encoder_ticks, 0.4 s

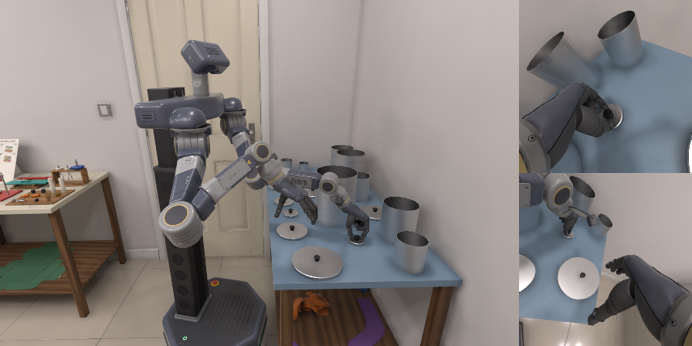R joints 69 62 -80 128 44 -90 47, 421 -220 950, 0 0 -100, 100 0 0, 96, tips 15 -12 123, 21 106 124, 4 106 125, -13 107 122, -28 104 102. L joints -48 54 56 50 -48 -51 17, 643 -36 787, 1 -9 -100, -100 -8 0, 9, tips 15 -30 125, 15 -64 126, 6 -44 74, -10 -40 66, -21 -39 59. Torso joints 552. Base. Camera 501 -1018 1378, -22 92 -33, 97 23 -3
2828,2759,1139,3506,2547,1025,2584,96,15,-12,123,21,106,124,4,106,125,-13,107,122,-28,104,102,1498,2666,2689,2614,1505,1471,2245,9,15,-30,125,15,-64,126,6,-44,74,-10,-40,66,-21,-39,59,552,0,0,2048

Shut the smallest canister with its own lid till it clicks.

2828,2759,1138,3506,2547,1026,2583,96,15,-12,123,21,106,124,4,106,125,-13,107,122,-28,104,102,1498,2675,2681,2612,1488,1453,2251,0,16,-41,122,16,-54,122,6,-44,70,-10,-40,62,-21,-39,56,552,0,0,2048
